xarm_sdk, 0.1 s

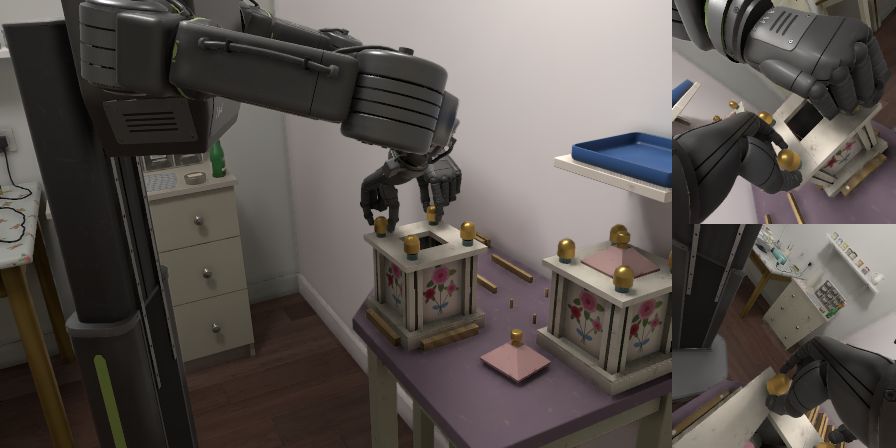R 348 54 177, 0 0 -100, -70 71 0, 20, tips 13 17 104, 13 61 105, 6 37 62, -8 34 55, -18 33 50. L 440 101 176, 0 0 -100, -35 94 0, 19, tips 13 -17 104, 13 -62 105, 5 -36 62, -8 -34 55, -18 -33 49. Base. Camera 352 -877 555, -8 92 -37, 100 6 -6
right.set_servo_cartesian([347.6, 53.7, 177.2, 179.8, 0.0, -135.3])
right.set_gripper_position(209)
right.move_thumb(12.7, 16.7, 104.4)
right.move_index(13.0, 61.3, 105.0)
right.move_middle(5.7, 37.0, 61.8)
right.move_ring(-8.0, 33.8, 55.1)
right.move_little(-17.7, 33.2, 49.9)
left.set_servo_cartesian([439.8, 101.0, 176.2, 180.0, 0.2, -159.4])
left.set_gripper_position(204)
left.move_thumb(12.7, -17.0, 104.1)
left.move_index(12.6, -61.9, 105.5)
left.move_middle(4.8, -36.1, 62.2)
left.move_ring(-8.0, -34.1, 55.1)
left.move_little(-18.1, -33.0, 48.7)
base.move(0.0, 0.0, 0.0)

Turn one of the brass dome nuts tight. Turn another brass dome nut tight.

right.set_servo_cartesian([347.9, 54.0, 176.6, 179.9, 0.0, -135.3])
right.set_gripper_position(137)
right.move_thumb(12.7, 23.7, 104.4)
right.move_index(13.0, 55.3, 105.0)
right.move_middle(5.7, 37.1, 61.9)
right.move_ring(-8.0, 33.8, 55.2)
right.move_little(-17.3, 33.3, 49.4)
left.set_servo_cartesian([440.0, 101.3, 176.1, 180.0, 0.1, -159.4])
left.set_gripper_position(153)
left.move_thumb(12.7, -21.1, 104.1)
left.move_index(12.6, -55.9, 105.5)
left.move_middle(5.2, -36.7, 61.7)
left.move_ring(-8.1, -34.1, 55.0)
left.move_little(-18.1, -33.0, 50.5)
base.move(0.1, 0.1, 0.0)
